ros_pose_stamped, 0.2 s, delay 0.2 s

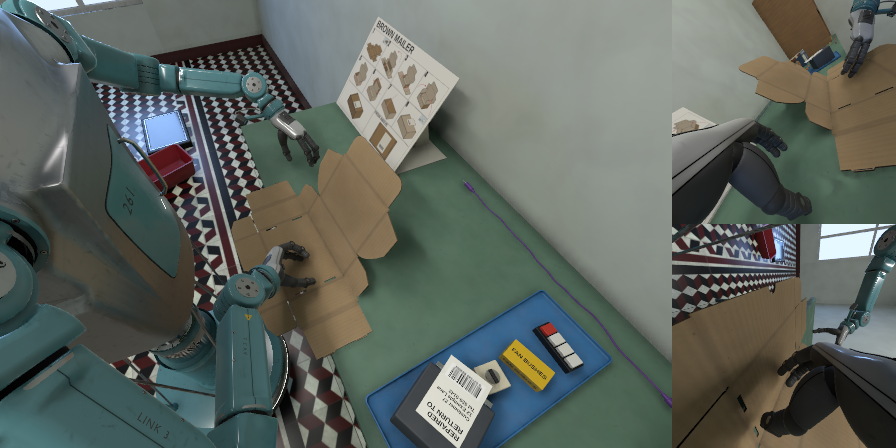R 358 -78 828, 73 -5 -68, 4 100 -3, 53, tips 15 14 125, 26 86 126, 4 79 125. L 465 260 848, 7 -25 -97, -57 78 -24, 71, tips 15 -5 125, 21 -91 126, 5 -91 125. Base. Camera 292 -442 1467, 22 56 -79, 92 -40 -2
right_pose: {position: {x: 0.3584, y: -0.0775, z: 0.8275}, orientation: {x: 0.015, y: 0.916, z: -0.022, w: 0.401}}
right_gripper: {position: 0.0531}
right_thumb: {thumb_x: 0.0153, thumb_y: 0.0145, thumb_z: 0.1246}
right_index: {index_x: 0.0258, index_y: 0.0858, index_z: 0.1261}
right_middle: {middle_x: 0.0042, middle_y: 0.0792, middle_z: 0.1250}
left_pose: {position: {x: 0.4649, y: 0.2604, z: 0.8482}, orientation: {x: 0.302, y: -0.945, z: 0.130, w: 0.006}}
left_gripper: {position: 0.0708}
left_thumb: {thumb_x: 0.0151, thumb_y: -0.0054, thumb_z: 0.1246}
left_index: {index_x: 0.0213, index_y: -0.0912, index_z: 0.1258}
left_middle: {middle_x: 0.0045, middle_y: -0.0912, middle_z: 0.1253}
base: {forward: 0.0000, left: 0.0000, turn_left: 0.000}

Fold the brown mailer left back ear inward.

right_pose: {position: {x: 0.3695, y: -0.0590, z: 0.8292}, orientation: {x: -0.005, y: 0.968, z: -0.008, w: 0.250}}
right_gripper: {position: 0.0507}
right_thumb: {thumb_x: 0.0153, thumb_y: 0.0144, thumb_z: 0.1246}
right_index: {index_x: 0.0216, index_y: 0.0802, index_z: 0.1251}
right_middle: {middle_x: 0.0042, middle_y: 0.0793, middle_z: 0.1250}
left_pose: {position: {x: 0.4624, y: 0.2287, z: 0.8404}, orientation: {x: 0.276, y: -0.948, z: 0.116, w: 0.105}}
left_gripper: {position: 0.0537}
left_thumb: {thumb_x: 0.0152, thumb_y: -0.0119, thumb_z: 0.1247}
left_index: {index_x: 0.0213, index_y: -0.0809, index_z: 0.1258}
left_middle: {middle_x: 0.0046, middle_y: -0.0795, middle_z: 0.1253}
base: {forward: -0.0002, left: -0.0003, turn_left: 0.000}
